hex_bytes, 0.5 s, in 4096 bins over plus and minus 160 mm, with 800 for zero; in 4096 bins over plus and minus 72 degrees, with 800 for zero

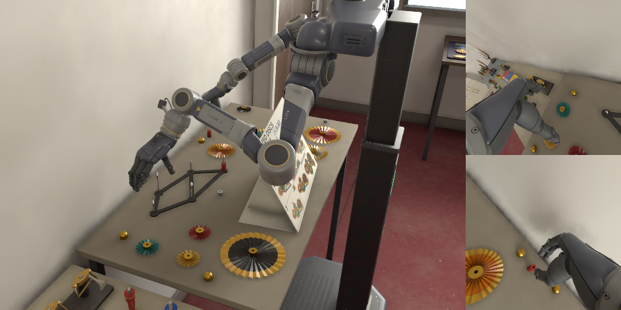R -95 840 1744, 0 100 -1, -99 0 11, 27, tips 15 26 124, 23 68 125, 7 68 125, -10 40 66, -21 39 60. L -223 714 1101, 0 100 0, 83 0 56, 96, tips 15 12 123, 21 -106 124, 4 -106 125, -13 -107 122, -28 -104 102. Base. Camera 1735, 0 50 86, 100 0 0

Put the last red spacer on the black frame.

78482A8667FC801865B7A800800800800800800800800800800800800800800800800800800800800800000800800800800800800800800800800800800800800800800800800
